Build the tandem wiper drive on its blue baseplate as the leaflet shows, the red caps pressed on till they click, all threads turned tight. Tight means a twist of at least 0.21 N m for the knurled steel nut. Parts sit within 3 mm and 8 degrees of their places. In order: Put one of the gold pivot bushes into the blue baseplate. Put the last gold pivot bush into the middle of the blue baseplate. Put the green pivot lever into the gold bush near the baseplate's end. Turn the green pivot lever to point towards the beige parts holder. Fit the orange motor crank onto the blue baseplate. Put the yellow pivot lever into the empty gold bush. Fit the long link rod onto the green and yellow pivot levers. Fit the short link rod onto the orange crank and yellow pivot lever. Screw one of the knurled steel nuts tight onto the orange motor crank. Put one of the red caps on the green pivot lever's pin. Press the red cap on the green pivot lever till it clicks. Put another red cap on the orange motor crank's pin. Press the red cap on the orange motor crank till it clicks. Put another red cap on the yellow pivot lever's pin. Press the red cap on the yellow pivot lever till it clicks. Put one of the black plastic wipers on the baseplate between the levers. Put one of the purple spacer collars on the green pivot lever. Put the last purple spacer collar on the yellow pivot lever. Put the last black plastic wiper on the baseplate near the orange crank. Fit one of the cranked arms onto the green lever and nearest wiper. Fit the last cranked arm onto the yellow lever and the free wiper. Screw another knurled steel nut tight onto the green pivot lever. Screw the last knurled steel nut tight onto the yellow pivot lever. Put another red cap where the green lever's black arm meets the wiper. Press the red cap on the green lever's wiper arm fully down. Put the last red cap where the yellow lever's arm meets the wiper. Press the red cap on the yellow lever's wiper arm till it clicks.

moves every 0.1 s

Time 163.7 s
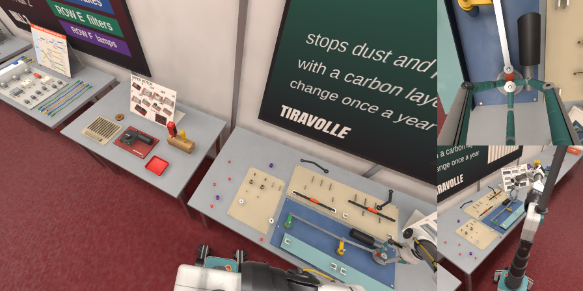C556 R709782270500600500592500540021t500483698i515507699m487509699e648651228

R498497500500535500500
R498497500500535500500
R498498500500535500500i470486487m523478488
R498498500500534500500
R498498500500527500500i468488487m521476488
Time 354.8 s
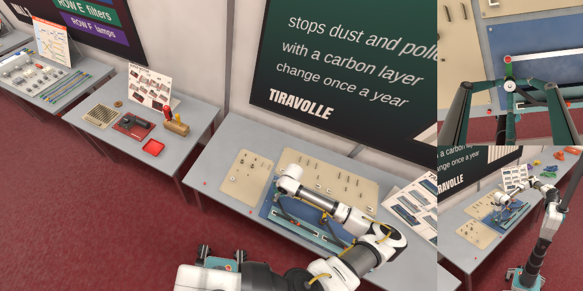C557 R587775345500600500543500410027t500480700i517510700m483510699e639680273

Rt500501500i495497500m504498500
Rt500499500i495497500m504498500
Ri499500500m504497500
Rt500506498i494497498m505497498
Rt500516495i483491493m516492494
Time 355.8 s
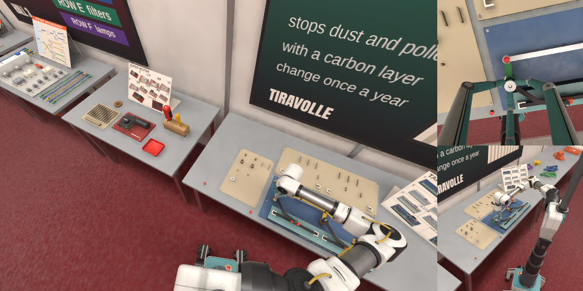C557 R587775345500600500530500405021t500482699i515509700m487508699e639681273

R499498499500563499500
R499498499500569499500
R499498499500571500500
R499499499500572500500e500505496
R499498499500573500500
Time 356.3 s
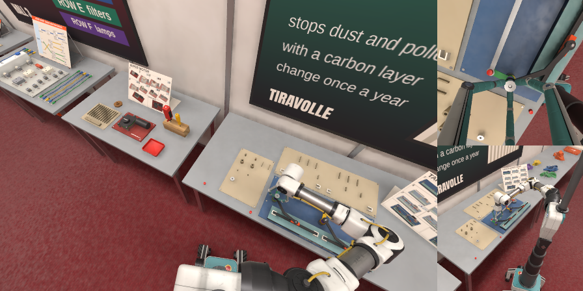C557 R587775345499600499436499423021t500482699i515509700m486508699e638684272

R499498499500573499500
R499498499500572499500m519490492
R499499499500572499500t500518494i475485489m522489491
R499498499501572500500t500516494i476486489m521489491
R499498499501572500500t500515495i478487490m519490492e500505495
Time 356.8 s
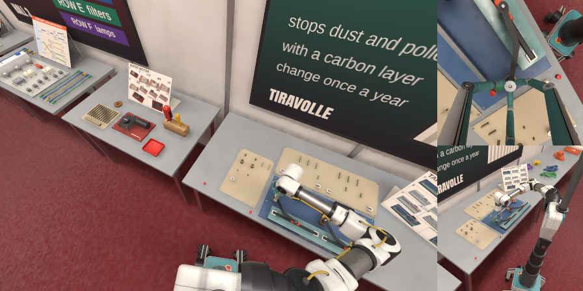C557 R587775345500600500400500507021t500483699i515509700m487508699e638687270

R499498499500572500500t500516495i476486490m521489492
R499498499500572500500t500515495i478486490m519490492
R498499499500573500500t500517494i475485488m522488490
R498498499500573499500t500515495i477486490m520490492
R498498499500572499500t500517495i474485489m522488491
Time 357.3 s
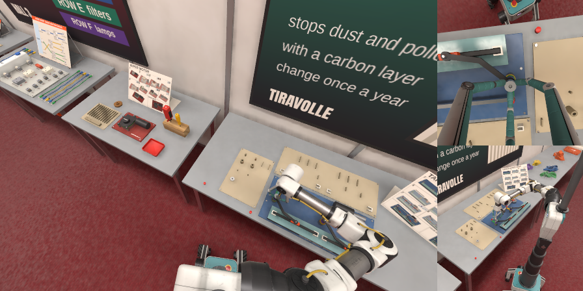C557 R587775345500600500467500594021t500483699i515509699m487508699e637691269

R499498499500572500500t500519494i472483487m525486489e498507496
R499498499500572500500t500517494i474485488m523488490
R499498499500572500500t500515495i476486490m521489491
R499498499500572500500t500514496i477487491m519490492
R499498499500572499500t500517495i474485489m522488491e498509496
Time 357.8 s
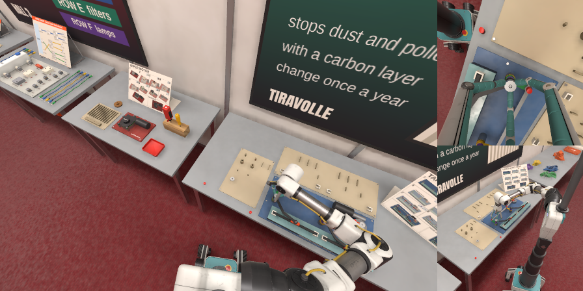C557 R587776345500600500565500576021t500483699i515509700m487508699e635695268

R499498499500572499500t500514496i477486490m520490492
R498498499500572499500t500515495i475486489m521489491
R498498499501573500500t500514496i477487490m519490492
R499499499500569500500t500517494i474485488m522488490
R499499499500549500500t500519494i471484487m525486489
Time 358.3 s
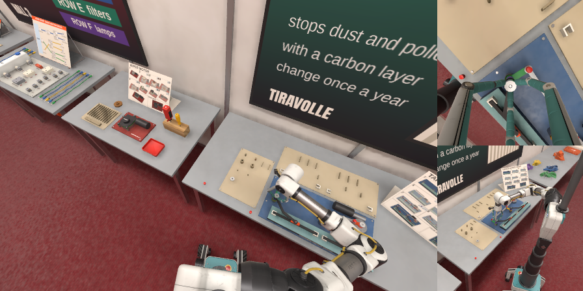C557 R587775345499600500599500484021t500483699i516509700m487508699e634700266

R499498499500526499500t500521492i468482485m528485487
R499498499t501514496i476487490m519490492
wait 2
R499498499500500500500
Rt500507498i488493496m510495497
Rt500501500i500500501m500500501
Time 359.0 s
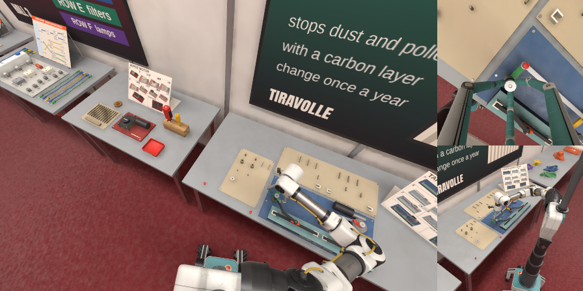C557 R587775345500600500595500470022t500482699i516509700m487508699e633701266

Rt500499500i501501500m499500500
Rt500498500i501501500m499501500
Rt500498500i501501499m499501499
Rt500498499i502501499m498501499
Rt500497500m497501500
Rt500498500i502501500m496502500
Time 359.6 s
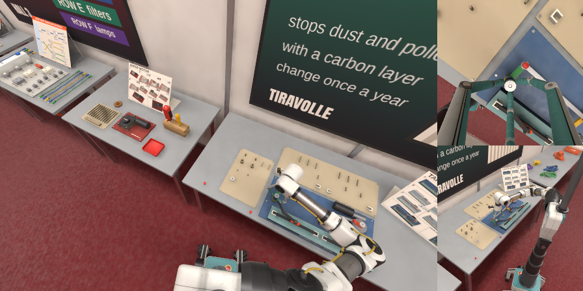C557 R587775345500600500595500470029t500478699i519511699m484510699e633701266

hold
hold
R499499499500488500500t500499500e503493500
R499499499500465500500m499500501
R499499499500445500500
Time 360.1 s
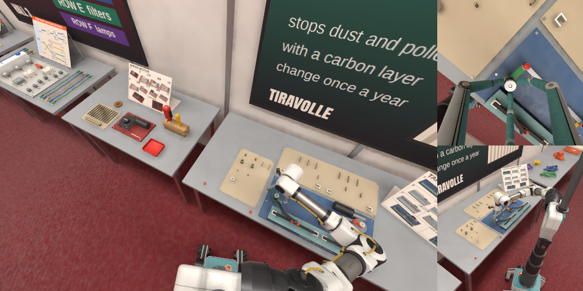C557 R587776345500600500599500483033t500477699i520511700m480512699e633700267

R498499499500433500500
R499499499500429500500
R499498499500428500500
R499498499500428500500e507486501
R499499499500428500500
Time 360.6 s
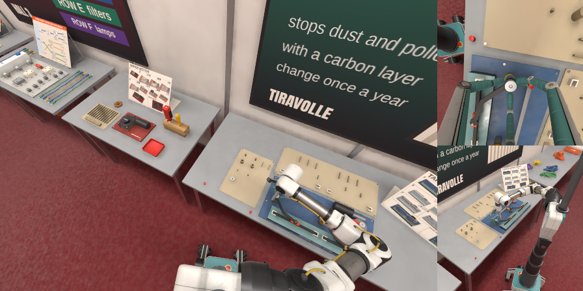C557 R587776345500600500567500574034t500477699i520511700m480512700e635696268

R499499500500428500500
R499499499500428500500
R499498499500428500500
R499498499500427500500
R499498499500427500500e504488503
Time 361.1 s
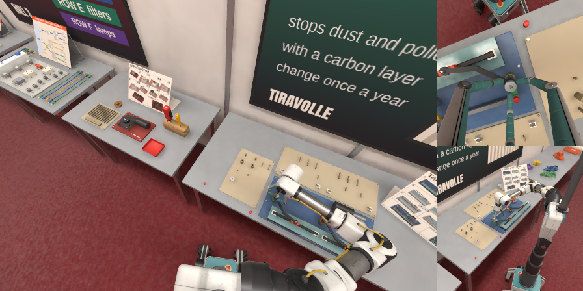C557 R587775345500600501469499595034t500477699i520511700m480512700e637691269

R498499499499428500500
R498499499500428500500
R499499499500428500500
R499499499500428500500
R499498499500428500500
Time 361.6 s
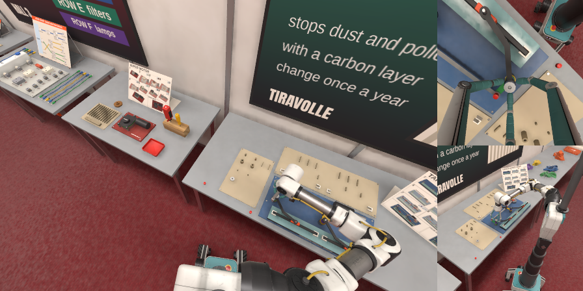C557 R587775345500600500402499520034t500477699i520511700m480512700e638687270

R499499499500428500500e502489503
R499499499500428500500
R499499500500428500500
R499498500500427500500
R499498499500427500500
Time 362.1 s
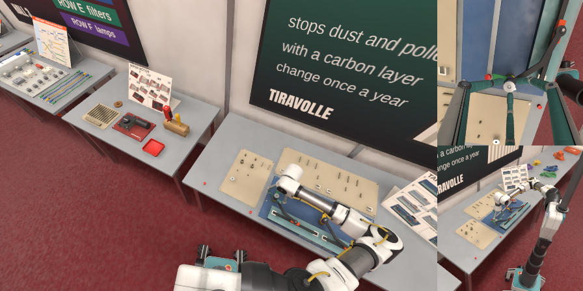C557 R587776345500600499434499425034t500477699i520511700m480512700e638684272

R499498499500428500500
R499499499500428500500
R499499499501428500500
R499499499501440500500e502492501
R499499499500463500500
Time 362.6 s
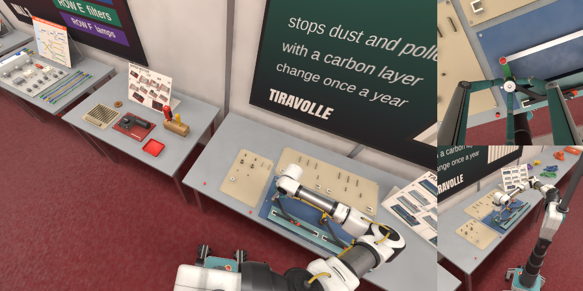C557 R587776345500600500530500405034t500477699i520511700m480512700e639682273

R498498499500483500500
hold
hold
hold
Rt500502501i497499500m503498500
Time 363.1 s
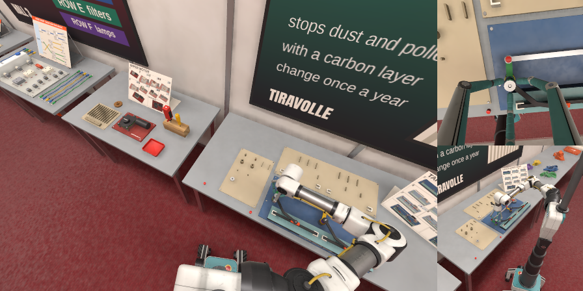C557 R587775345500600500544500410034t500477699i520511700m480512700e639681273

Rt500504501i495498500m505497500
Rt500504500i495497500m505497500
R499499499t500506500i496497500m505497500
Rt500501500i500499500m505497500
Rt500502499i498498499m502499499
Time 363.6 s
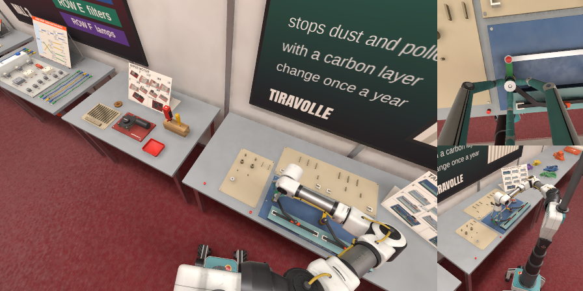C557 R587775345500600500544500410025t500480700i517510700m485508700e639681273

Rt500510496i487492495m512493495
Rt500518494i477487491m520489491
R499499499500504500500i477487491m521488491
R499499499500524500500
R499499499500546500500
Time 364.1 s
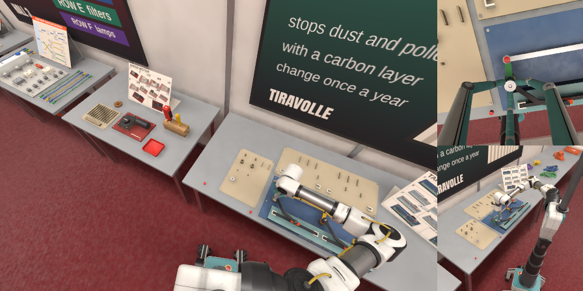C557 R587776345500600500531500405021t500482699i515509700m487507699e639681273

R499499499500563500500
R499499499500570500500m520489492
R499499499500572499500
R499499499500572499500e500505497
R499499499500572500500t500518494i475486489m523488490
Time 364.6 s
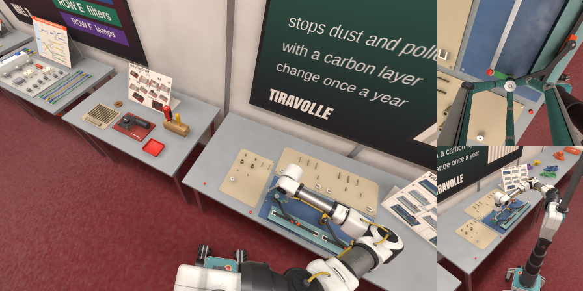C557 R587776345500600500436500423021t500482699i515509699m487507699e638684272

R500498499500572500500t500519493i473485488m525487489
R500498499500572500500t500520493i472484488m526486489
R499498499500573500500t500521492i471483486m528486487
R499498499500573500500
R499499499500573500500t500522492i469482485m529485486
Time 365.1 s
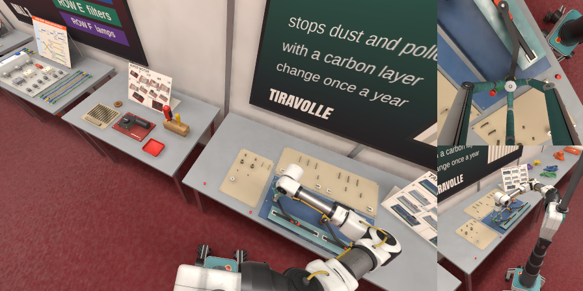C557 R587776345499600500402499518021t500483698i515509699m487508699e638687270

R499498499500572499500i470482486e499505497
R499498499500572499500
R499498499500572499500
R499498499500572500500
R499498499500572500500
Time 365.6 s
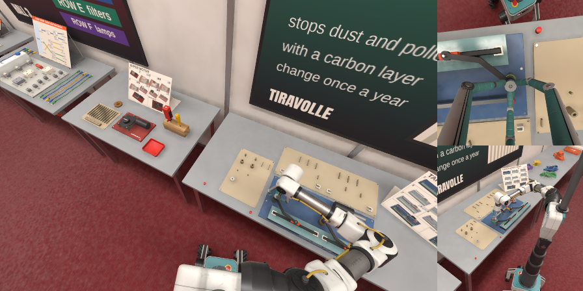C557 R587776345500600500466500594021t500483698i515509699m487508699e637691269

R498498499500573500500
R498498499500573500500e498508496
R498499499500573499500
R499498499500572499500
R499498499500572499500
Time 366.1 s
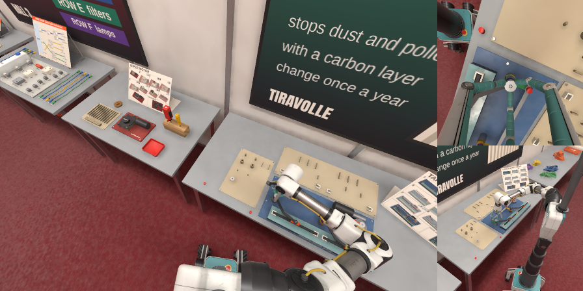C557 R587776345500600500565500576020t500483698i515509699m487508699e635695268

R499498499500572500500e498509495
R499499499501572500500
R499499499500572500500t500520493m529486487
R499498499500569499500
R499498499500549499500
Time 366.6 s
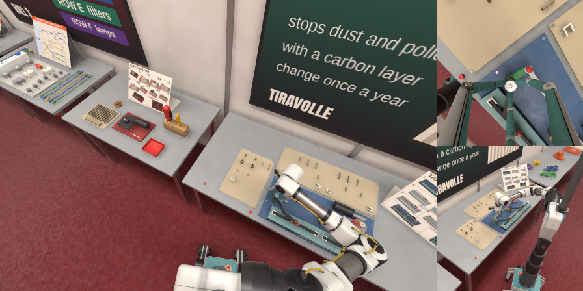C557 R587776345500600500599500484021t500483698i516509699m488508699e634700267

R499498499500527499500
hold
hold
Ri468483485
hold
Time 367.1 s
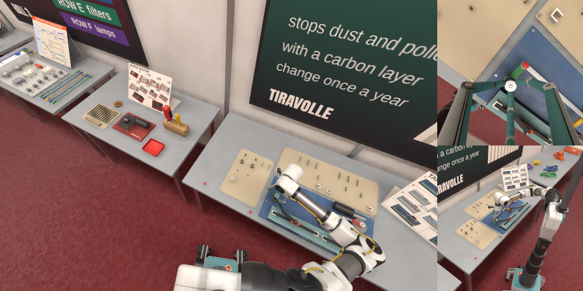C557 R587776345500600500595500469021t500483698i515509699m487508699e633701266

Rt500510497i483491494m515492495
Rt500499500i500499500m501500500
Ri501500500m499500500
Rt500499500i501500500m499501500
Rt500499500i501501500m499501500
Rt500498500i502501500m498501500
Rt500497500i502501500
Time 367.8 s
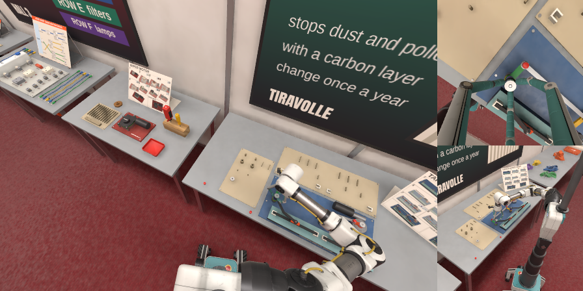C557 R587775345500600500595500469028t500479699i519511700m484510700e633701266

hold
Rt500499500i501501499m497502499
Rm497502500
R499499499500487500500t500499501m497501500
R499499499500465500500e505490501
R499499499500444500500m499500500
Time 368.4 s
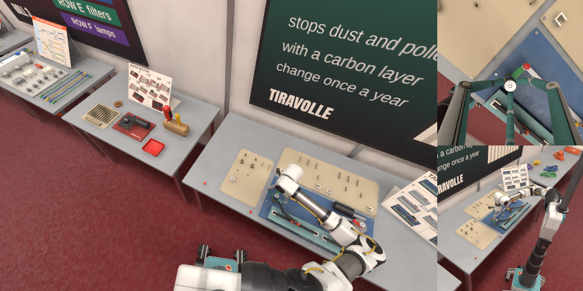C557 R587776345500600500599500483033t500477700i520512699m481511699e633700267

R498499500500433500500
R498499499500429500500
R499499499500428500500
R499498499500428500500
R499499499500428501500e506485502
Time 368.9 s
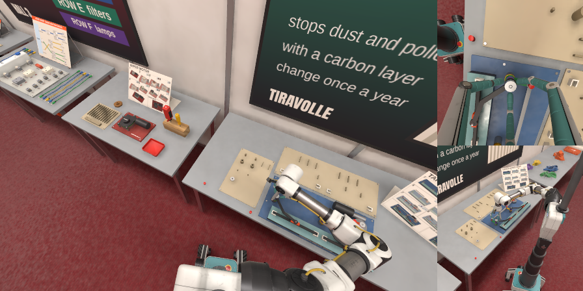C557 R587776345501600500567499574034t500477700i520512699m480512699e635696268

R498499499500428501500
R499499499500428500500
R499498499500428500500
R499498499500427500500
R499499499500427500500
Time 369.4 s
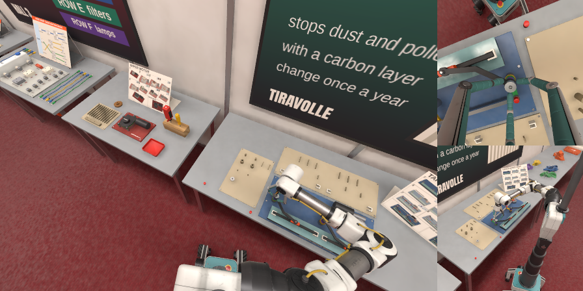C557 R587776345500600500469500595034t500477700i520512699m480512699e637691269

R499499500500427500500
R499499499500428500500e503489503
R499498499500428500500
R499498499500428500500
R499498499500428500500
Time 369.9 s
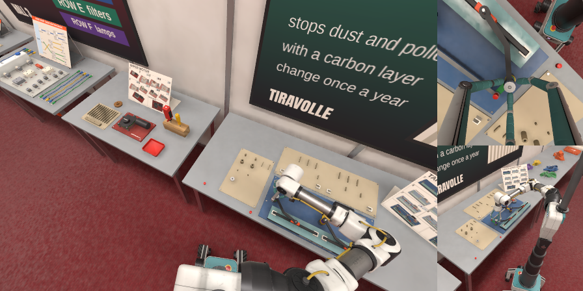C557 R587776345499600500402499520034t500477700i520512699m480512699e638687270

R499499499500428500500
R499498500500428500500
R499499499500427500500e502490503
R499499500501427500500
R499499499501428500500
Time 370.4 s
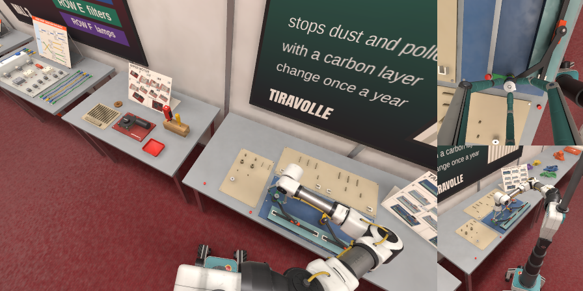C557 R587776345500600499435499424034t500477700i520512699m480512699e638684272

R499499499500428500500
R499498499500428500500
R498498499500427500500
R499499499500440500500
R499499499500463500500
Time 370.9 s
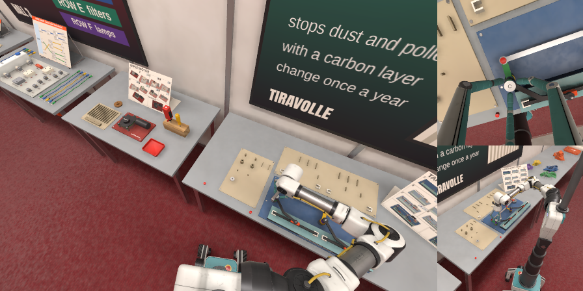C557 R587776345500600499531499405034t500477700i520512699m480512699e639682273

hold
R499498499500495500500
R499499499
hold
hold
hold
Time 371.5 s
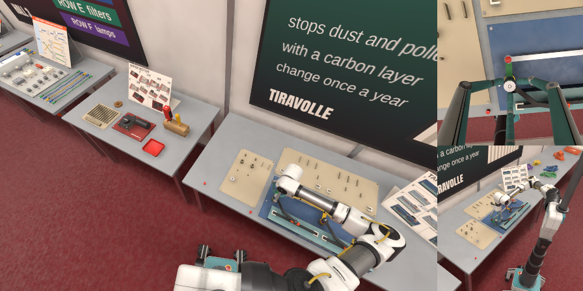C557 R587776345500600499544499410034t500477700i520512699m480512699e639681273

hold
Rt500505500i497498500m504498500
hold
Rt500505500i497498500m504498500
Rt500500499i497498500m504498500
Ri497498500m504497500
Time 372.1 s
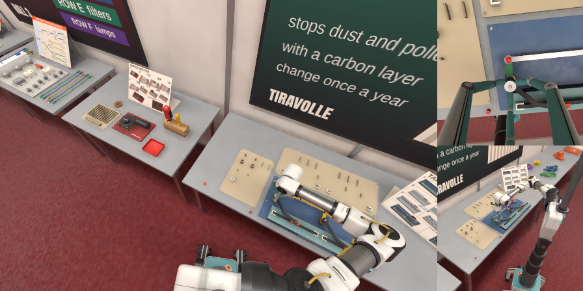C557 R587776345500600499544499410025t500480699i517510699m485509700e639681273

Ri496498500m500499500
Rt500506499i495497498m505497498
Rt500515496i485492494m517491493
Rt500518494i481489492m522489491
hold
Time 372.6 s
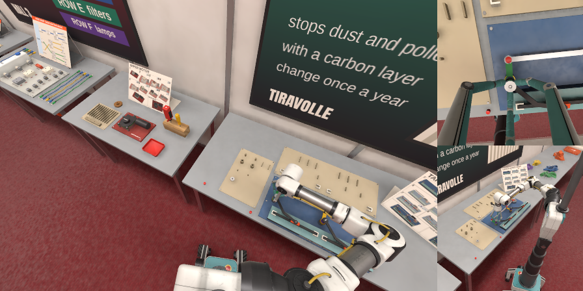C557 R587776345500600499544499410022t500483698i515509699m486508699e639681273

R499498499501512500500t500515495i480489492m520488492
R499498499501533500500e501500498
R499498499500552500500m519488492
R499498499500563500500
R499498499500566500500
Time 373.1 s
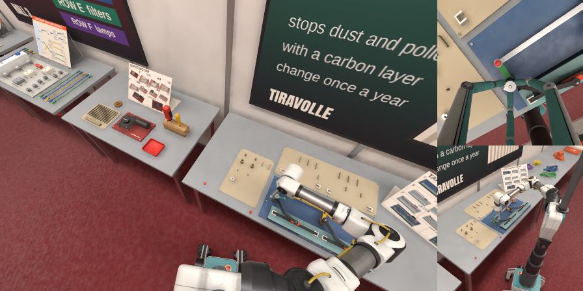C557 R587776345499600500488500401021t500483698i515509699m486509699e639682272

R499498499500567499500
R498498499500568499500
R498498499500568500500
R499499499500568500500e500504496
R499498499500567500500
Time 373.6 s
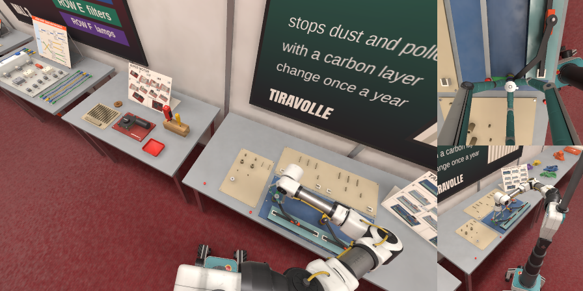C557 R587776345499600500411499455021t500483698i515509699m486509699e638685271

R499498499500567499500
R499498499500568499500
R499498499500568500500
R499498499500568500500
R499499499500567500500e500505496
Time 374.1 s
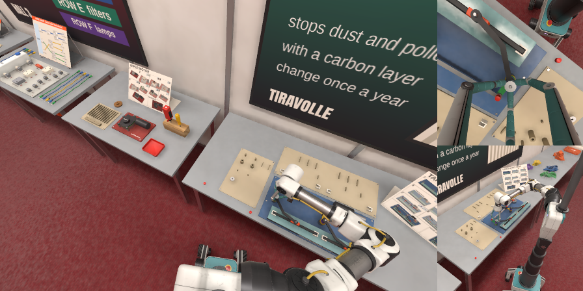C557 R587776345499600500413500550021t500483698i515508699m486509699e637688270

R499498499500567499500t500514496i479490492
R499498499500562499500
R499498499500551500500i478492492m518485492
R499498499500542500500
R499498499501536500500t500513496i477493491m518484491
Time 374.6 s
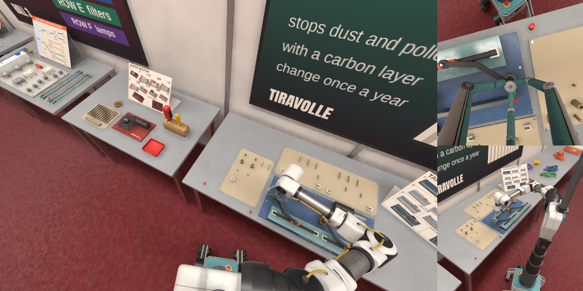C557 R587776345499600500474500597021t500484698i516507699m487511699e637691269

R499498499500534499500t500514496i475493491m519483491
R499498499500533499500t500516495i472492489m522480489
R499498499500533500500t500519494i470491488m525478487
R499499499500534500500t500520493i468491487m526477486
R499498499500530500500t500519493
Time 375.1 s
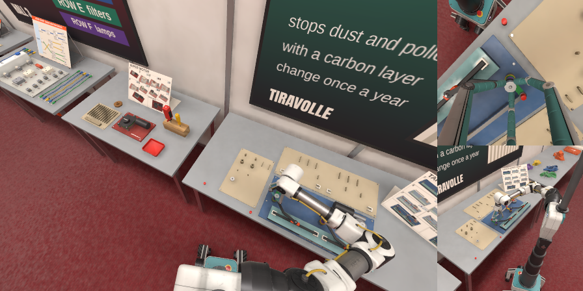C557 R587776345500600500522500598020t500484698i516505698m488512699e636693268

R499498499500523500500i467493487m525475486
R499498499500516499500
R499498499501513499500i466496487m522472486e501498499
R499499499500498500500i465497486
hold
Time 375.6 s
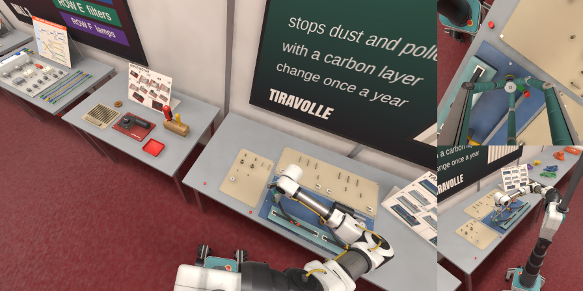C557 R587776345500600500537500593020t500485698i515505698m488512699e636694268

Ri465498487m522471486
hold
Ri465498487m522471486
R499498498500502500500
R499498498500508500500t500518494i465499487m522470485
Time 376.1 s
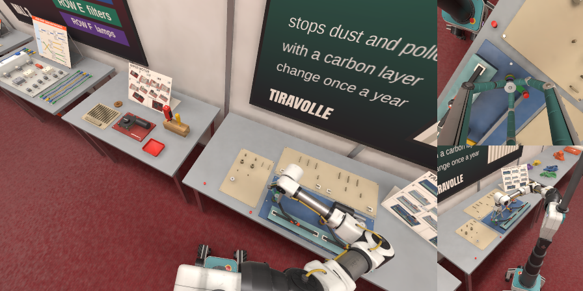C557 R587776345499600500535500594020t500485698i515506698m486512699e636693268

R500499498500515500500
R500499499500519500500
R500498499500519500500i465500487m523469485
R499498499500514499500
hold
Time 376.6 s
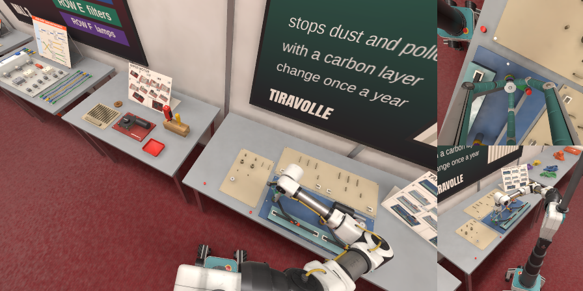C557 R587776345499600500554500584020t500485698i515506698m486511699e636694268

R499499498
Rt501517494m522468485
R500499498500501500500
hold
Rt501516495i468498488m523470485
Rt500508498i486497496m512487495
Rt500500499i500501500m500500501
Rt500499500i500501500m499500500
